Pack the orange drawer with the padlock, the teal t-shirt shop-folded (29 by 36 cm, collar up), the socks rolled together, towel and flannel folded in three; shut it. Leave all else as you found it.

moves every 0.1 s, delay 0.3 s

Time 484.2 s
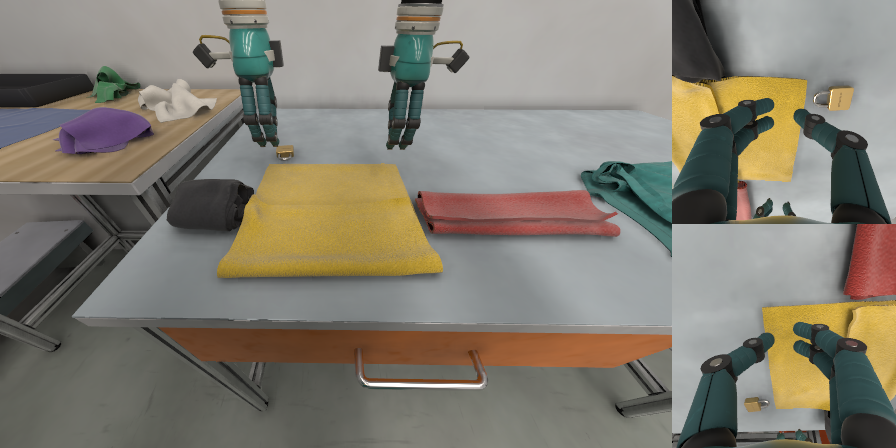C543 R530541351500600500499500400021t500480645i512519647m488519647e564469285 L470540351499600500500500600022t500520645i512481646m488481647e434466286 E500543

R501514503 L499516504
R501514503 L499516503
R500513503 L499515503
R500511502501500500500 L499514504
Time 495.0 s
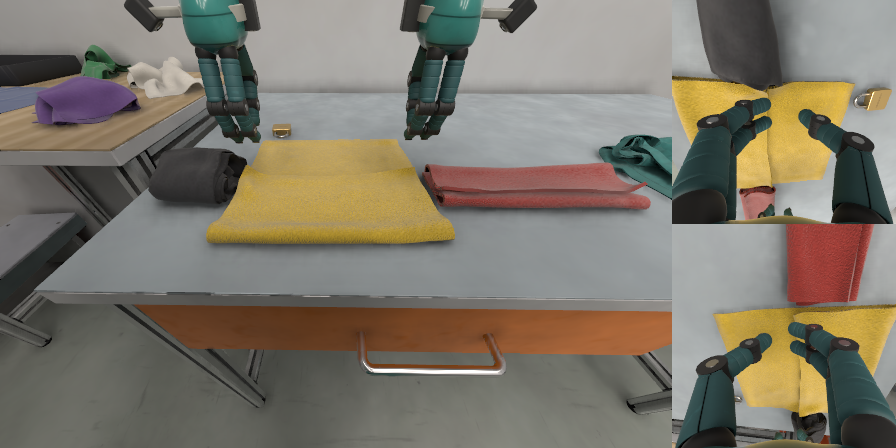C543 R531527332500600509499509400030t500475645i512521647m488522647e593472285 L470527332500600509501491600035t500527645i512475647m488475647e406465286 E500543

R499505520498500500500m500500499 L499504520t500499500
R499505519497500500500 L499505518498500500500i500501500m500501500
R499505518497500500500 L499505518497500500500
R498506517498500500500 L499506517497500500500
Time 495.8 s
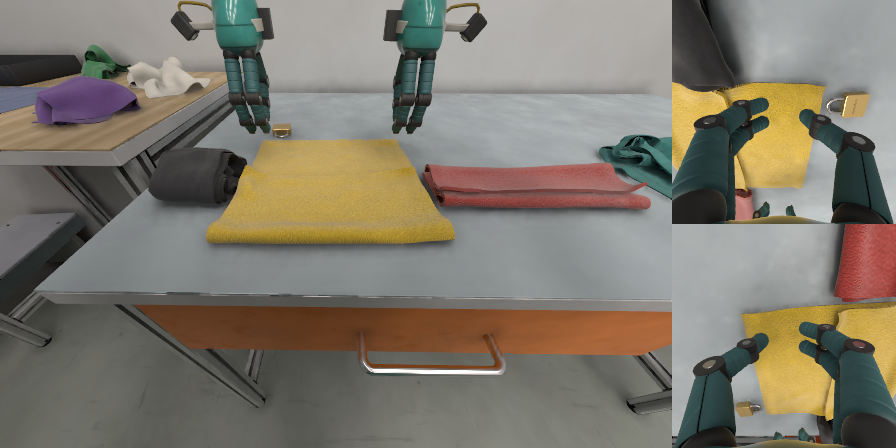C543 R530531348500600500499500400033t500474645i512524646m488525646e577472291 L469531348500600500500500600033t500526645i512475647m488476647e419467291 E500543

R499510511 L500511511
R499513510 L500513509500500500500
R499515508 L499515507
R500513506 L500514505
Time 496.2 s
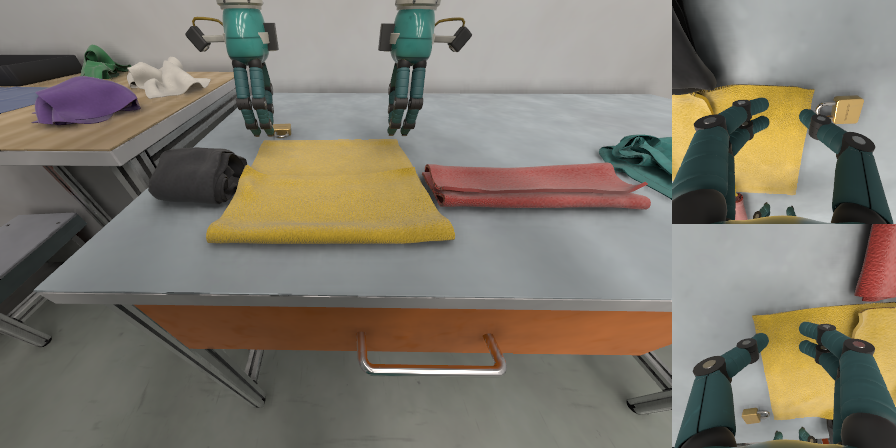C543 R530534353500600497499497400033t500474645i512525646m488525646e569472292 L469535353500600497500503600033t500526645i512475647m488476647e427469293 E500543

R499510504 L500510504
R499505502 L500505502
R500502500
L500501500
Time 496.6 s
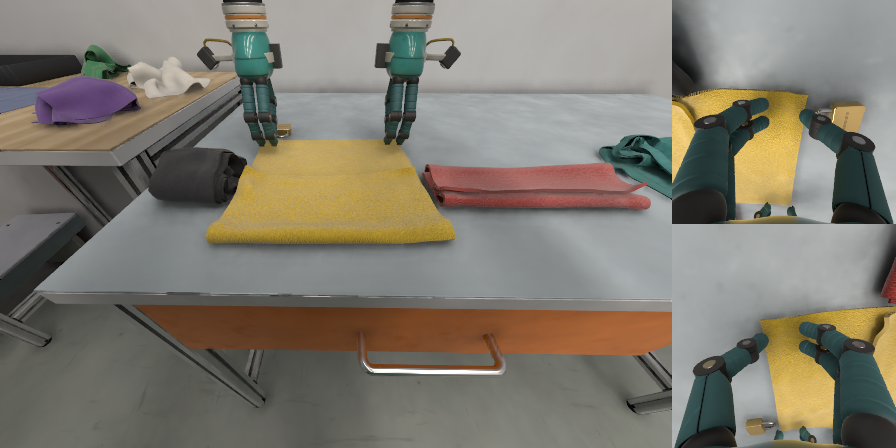C543 R529540356500600497499497400033t500474645i512525646m488525646e564474292 L469540355500600497500503600033t500526645i512475647m488476647e431472293 E500543

hold
hold
R500502500 L500501500
R500503500 L500503500
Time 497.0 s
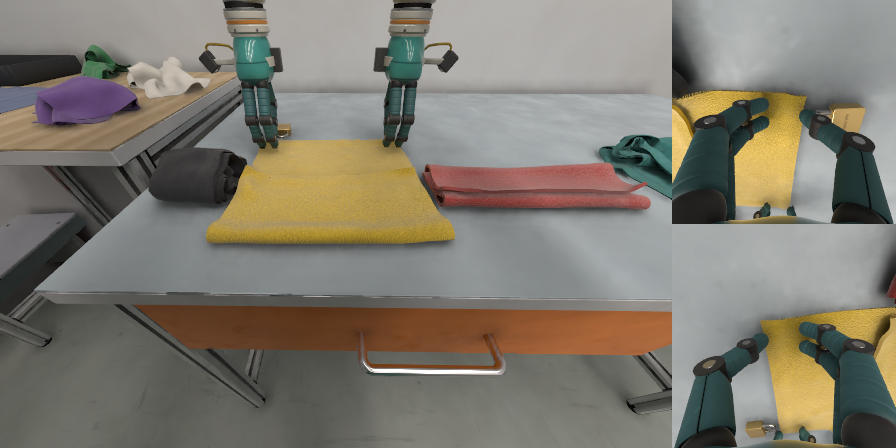C543 R529540356500600497499497400033t500474645i512525646m488525646e564474292 L469541356500600497500503600033t500526645i512475647m488476647e431472293 E500543

R500504500 L500504500
R500504500 L500504500
R500504500 L500503500
R500504500 L500504500
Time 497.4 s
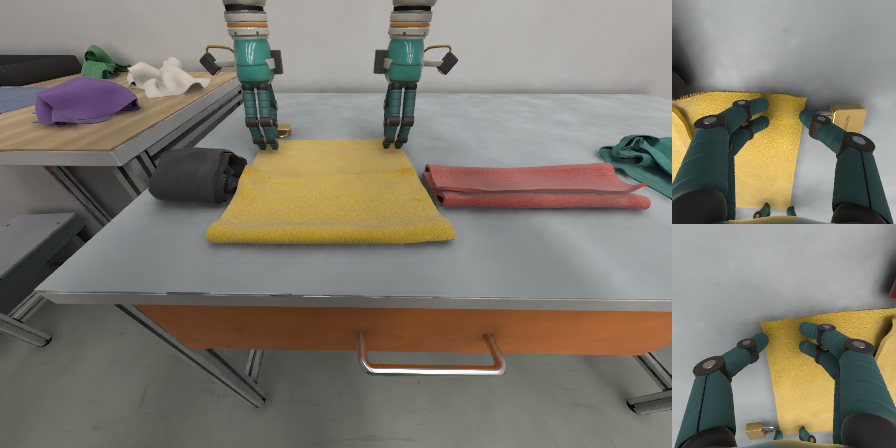C543 R529542356500600497499497400033t500474645i512524646m488525646e564475292 L469542356500600497500503600033t500526645i512475647m488476647e431472293 E500543

R500504500 Lt500500501
R500504500t500501500i500499500m500499500 L500503500
R500504500t500505499i500496500m500497500 L500504500m500499500
R500505500t500509498i500493499m500494499
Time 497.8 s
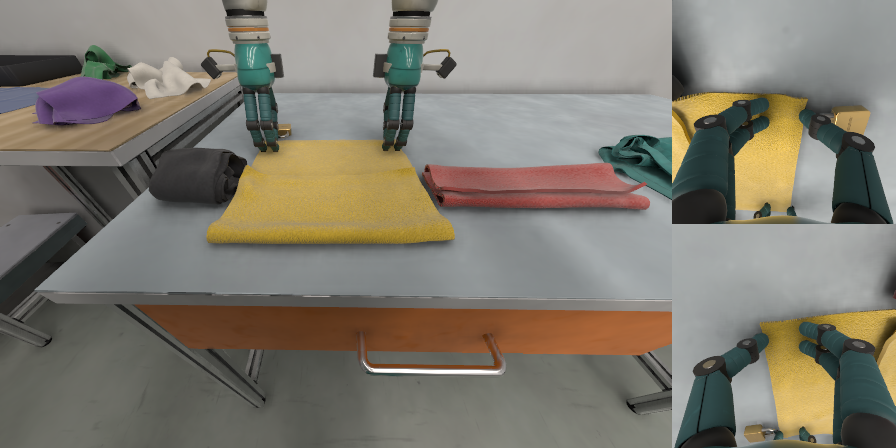C543 R529542356500600498499498400033t500474645i512524646m488524646e563476292 L469543356500600497500503600033t500526645i512476647m488476647e432473293 E500543

Rt500509498m500493499
R500504500t500504499m500495499 Li500499500
Ri500498500m500498500
Rt500499501i500499501 Lm500498500
Rt500498501i500500501m500500501
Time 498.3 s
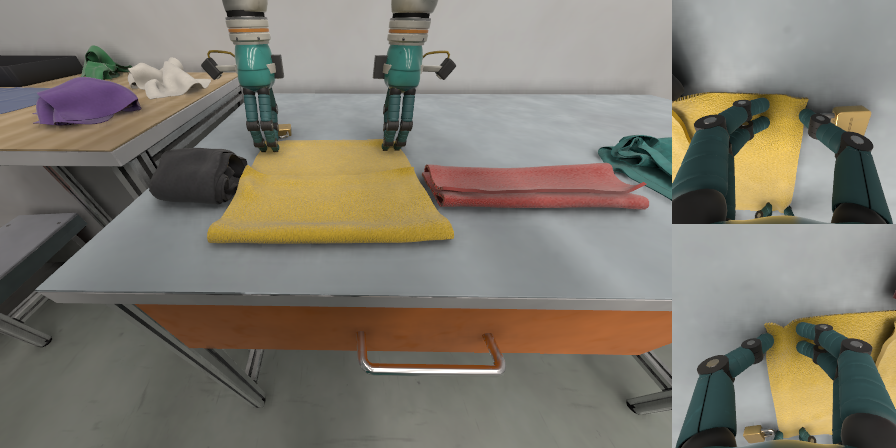C543 R529543356500600497499497400019t500483643i512519645m488519645e563476292 L469543356500600497500503600032t500526646i512476646m488476646e432473293 E500543

Rt500497501i500501501m500501501
Rt500499501i500500501m500500501 Lt500497500i500501501m500500501
Rt500507498i500494499m500494499 Lt500494500i500504501m500503501
Rt500516494i500487496m500487496 Lm500504501
Rt500523489i500481493m500481493 Lt500494500i500505500m500505500
Rt500519491i500483494m500483494 Lt500494500i500505500m500505500
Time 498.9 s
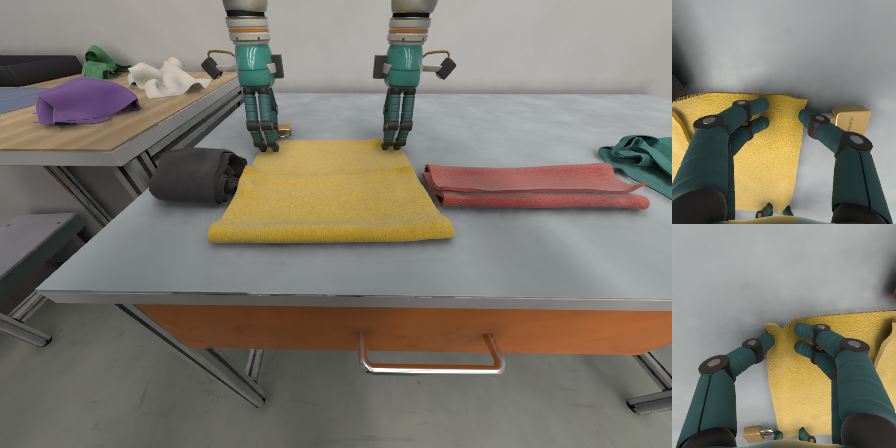C543 R529543356500600497499497400015t500484643i512516645m488517645e563476292 L469543355500600497500503600028t500522646i512477647m488477647e432473293 E500543

R500502501t500514493m500487495 Lt500494500i500505500m500505500
R500503501t500514493i500488495m500487495 L499503501t500495500i500505500m500505500
Rt500515493i500487495m500486495 Lt500495500i500505500m500505500
R500504501 Lt500495500i500505500m500505500
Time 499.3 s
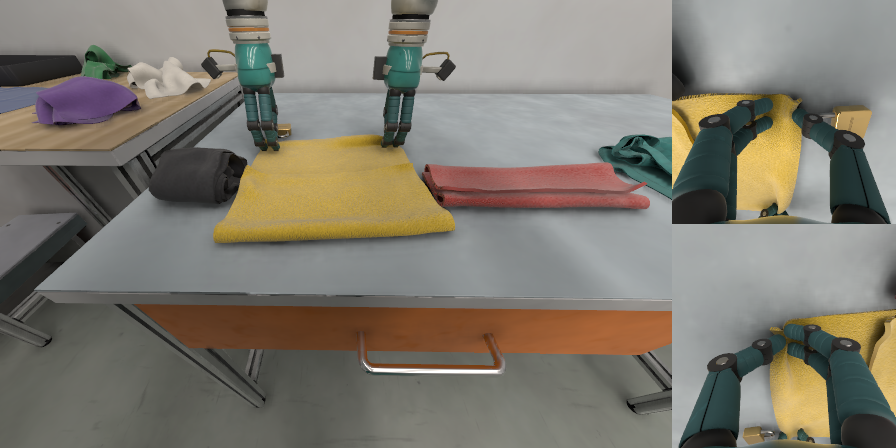C543 R529543356500600497499497400000t500493640i512508643m488509643e563476292 L469543355500600497501503600018t500516646i512481647m488481647e432473293 E500543

L499504501t500495500i500505500m500505500
R500505500t500516492i500486495m500485494 Lt500495500i500505500m500505500
Rt500516491i500486494 Lt500494500i500505500m500506500
Rm500484494 Lt500494500i500505500m500506500
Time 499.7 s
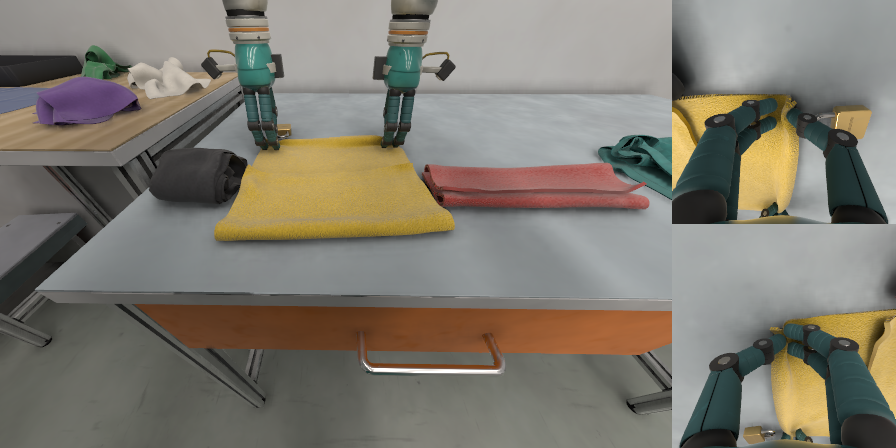C543 R529543356500600498499498400000t500494641i512508643m488509644e563476292 L469543355500600497501503600008t500511646i512486647m488485647e432473293 E500543

Rt500517491i500485494 Lt500498499i500506500m500507499
Li500506500m500502499
R500505501m500484493 Li500507499m500501499
Rt500518490i500485493 L499504501i500504499
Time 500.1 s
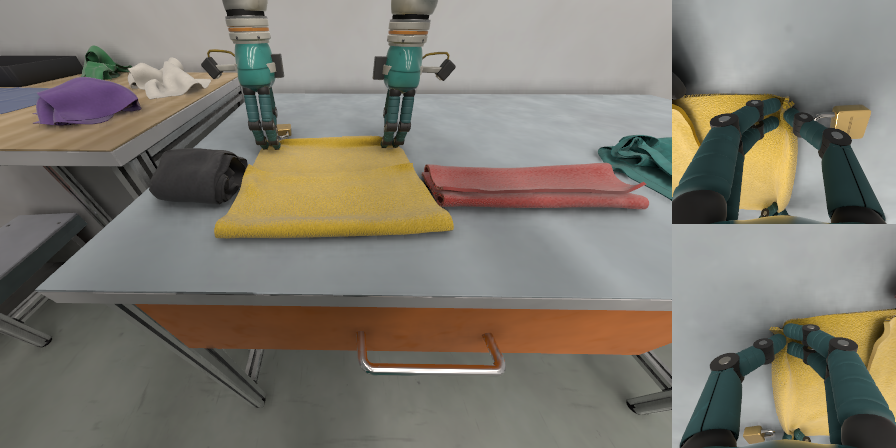C543 R529543356500600498499498400000t500494641i512507644m488509644e563476292 L469543356500600497501503600003t500508647i512489647m488488648e432473293 E500543

R500505500m500483493 Lt500489495i500507497m500509497
Lt500479489i500514493m500516493
R500504500 Lt500471482i500521488m500523489
Rm500483492 Li500521489
Ri500485493
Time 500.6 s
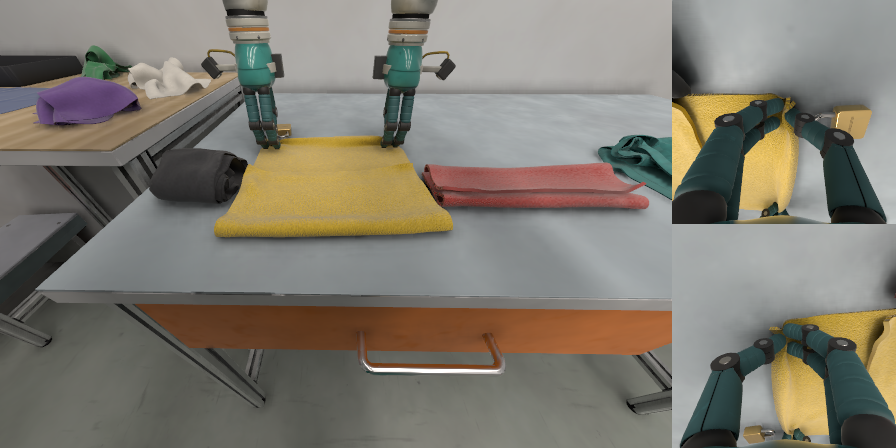C543 R529543356500600498499498400000t500494642i512507644m488509645e563476292 L469543355500600497500503600000t500508646i512492647m488491646e432473293 E500543

Lt500474484
L499504501
R500505501
hold
R500505500
hold
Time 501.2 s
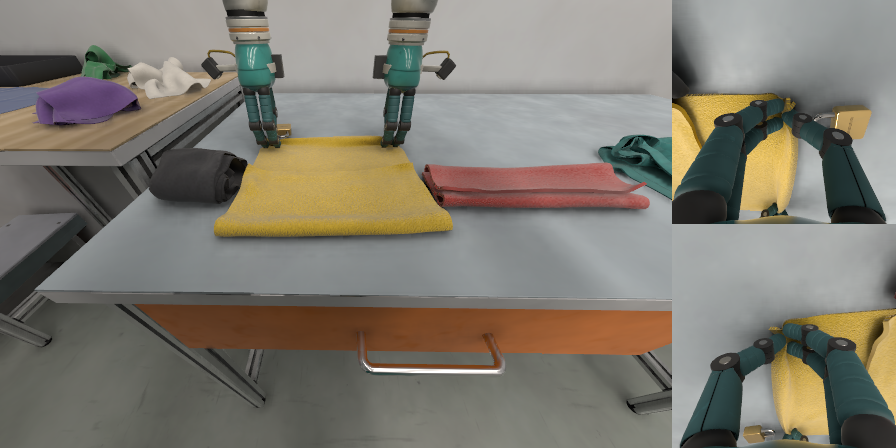C543 R529543356500600498499498400000t500494642i512507644m488509645e563476292 L469543356500600498501502600000t500506645i512493646m488492646e432473293 E500543

L499505500
hold
L499504501
hold
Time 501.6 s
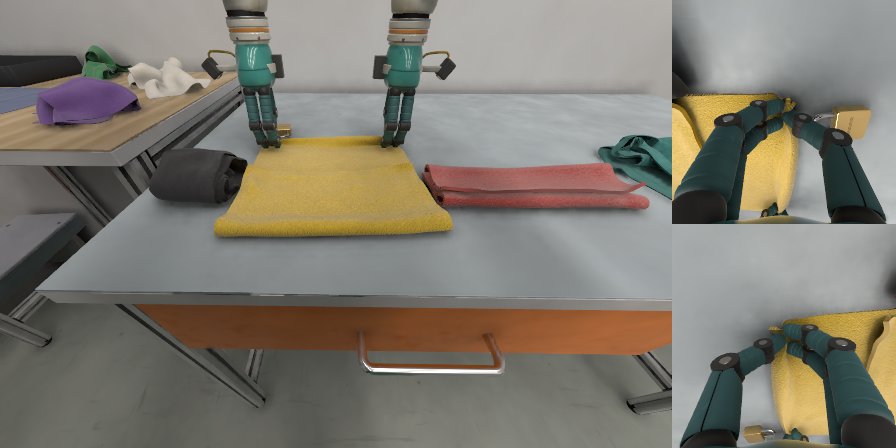C543 R529543356500600498499498400000t500494642i512507644m488509645e563476292 L469543356500600498501502600000t500506645i512493646m488492646e432473293 E500543

hold
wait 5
R501503500 L499502500
R501501500 L499500500
R501498499 L499498500
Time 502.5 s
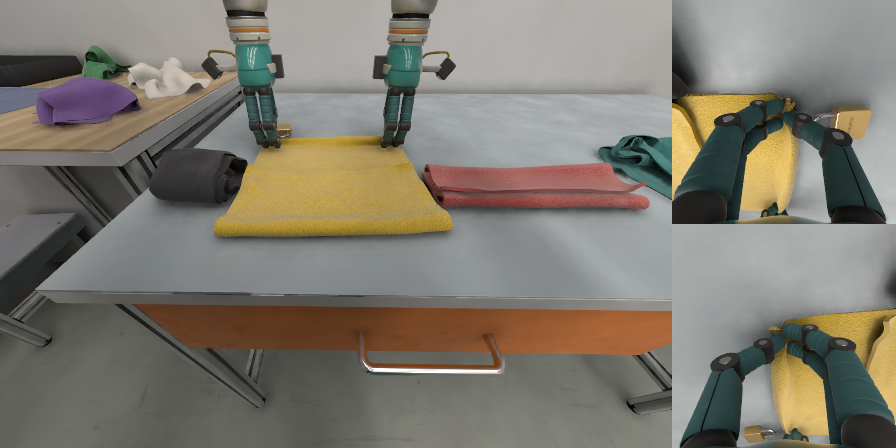C543 R529543356500600498499498400000t500494642i512507644m488509645e563476292 L469543356500600498501502600000t500506645i512493646m488492646e432473293 E500543

R501494499 L499495499
R501492498 L500492498
R501491497i500486493 L500492498
R501492495 L499493496
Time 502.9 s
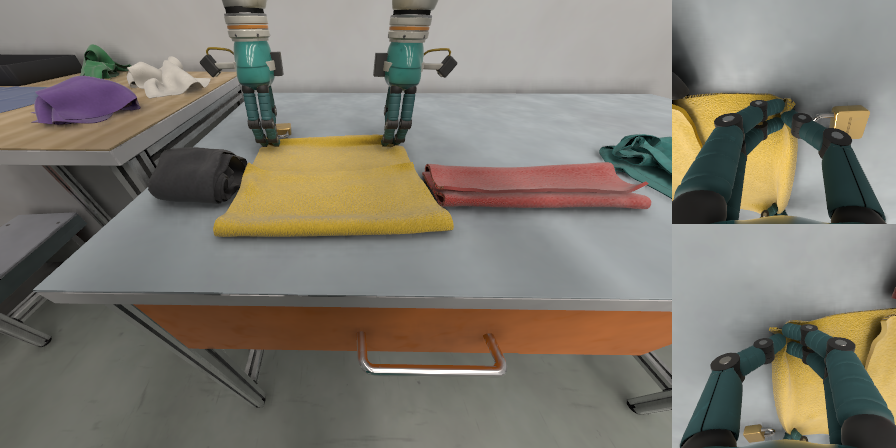C543 R529541356500600498499498400000t500494642i512506644m488509645e564475292 L469541355500600498500502600000t500505645i512493646m488493646e430472293 E500543

R500493494 L499493494
R500494493 L500494493
R500495491 L501495492
R501496491 L501495491
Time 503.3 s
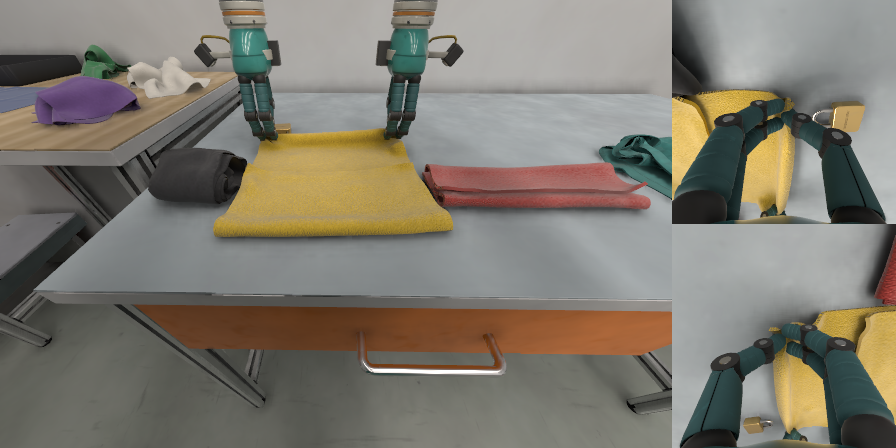C543 R530537354500600498499498400000t500494642i512506644m488509645e568474292 L468537353500600498500502600000t500505645i512493646m488493646e427470293 E500543

R501496491 L501496491
R501497492 L500497492
R500499494 L500498494
R500500497499500500500
